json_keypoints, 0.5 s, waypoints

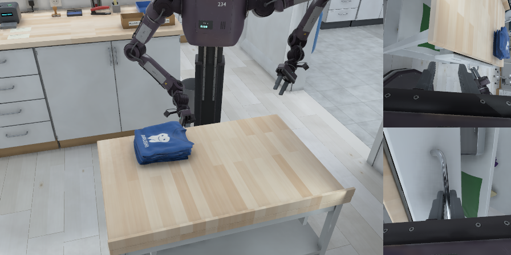R 335 -91 704, 82 27 -50, -48 -15 -87, 10. L 172 338 886, 67 -43 -61, 22 -67 71, 40. Base. Camera 1731 -52 1713, -82 -2 -56, -3 100 2
{"right": {"points": [236.0, -122.8, 764.3, 341.8, -88.3, 717.0, 327.6, -92.9, 691.3]}, "left": {"points": [92.3, 389.3, 959.3, 178.7, 317.6, 907.3, 165.7, 358.0, 864.8]}, "base": [0.0, 0.0, 0.000]}

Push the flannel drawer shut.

{"right": {"points": [244.9, -120.1, 764.4, 348.7, -86.1, 713.5, 339.2, -89.2, 696.1]}, "left": {"points": [92.5, 389.3, 959.1, 178.9, 317.6, 907.2, 165.9, 358.0, 864.7]}}
